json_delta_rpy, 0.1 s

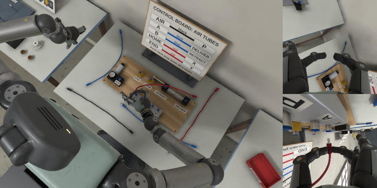R 435 46 99, 47 82 -34, -87 50 0, 6, tips 0 -14 129, 23 77 145, 0 10 131, -23 77 146. L 476 466 243, 50 28 -82, 83 -44 36, 17, tips 0 18 129, 23 -95 135, 0 -16 131, -23 -95 135. Base. Camera 176 -206 1182, 23 19 -95, 60 -80 -1

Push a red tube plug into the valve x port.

{"right": {"position": {"x": -1.1, "y": -0.7, "z": -4.0}, "rotation": {"roll": -0.3, "pitch": 0.8, "yaw": 0.0}, "grip": 0.00}}
